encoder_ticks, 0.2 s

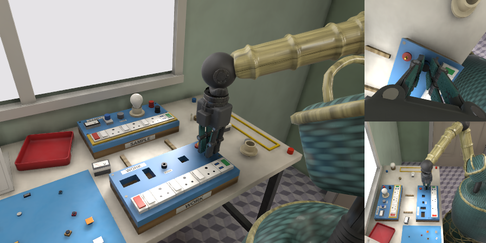R joints 159 22 62 120 -30 -72 137, 434 50 75, -1 0 -100, -91 -41 0, 16. Torso joints 223. Camera -81 334 509, 80 -30 -52, -32 -94 5
3855,2294,2756,3411,1706,1230,3604,16,223

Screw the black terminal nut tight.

3913,2260,2695,3410,1760,1259,3781,12,223
